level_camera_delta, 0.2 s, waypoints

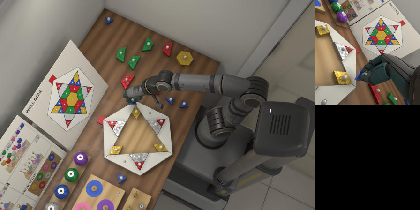R 49 1380 548, -1 100 1, -100 -1 5, 3, tips 13 31 104, 20 46 105, 5 48 105. Base. Camera 1461, 10 93 36, 99 -11 0

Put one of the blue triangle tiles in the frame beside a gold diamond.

R502504451499499500497t501509497i499496498m500495498
